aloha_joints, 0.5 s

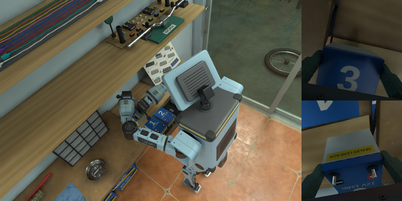R joints 102 -13 -99 68 76 -79 82, 480 148 148, 37 1 -93, -4 100 -1, 99. L joints 100 22 -97 68 86 -78 -131, 602 152 147, 20 1 -98, 3 -100 0, 99. Torso joints 519. Base. Camera -289 634 1474, 47 -39 -79, -76 -64 -14
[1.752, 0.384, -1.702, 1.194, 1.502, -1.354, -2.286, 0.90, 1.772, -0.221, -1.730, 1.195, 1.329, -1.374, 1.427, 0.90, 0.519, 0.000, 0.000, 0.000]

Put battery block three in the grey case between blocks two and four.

[1.788, 0.389, -1.676, 1.209, 1.519, -1.404, -2.285, 0.81, 1.811, -0.208, -1.687, 1.222, 1.351, -1.420, 1.427, 0.81, 0.520, 0.000, 0.000, 0.000]
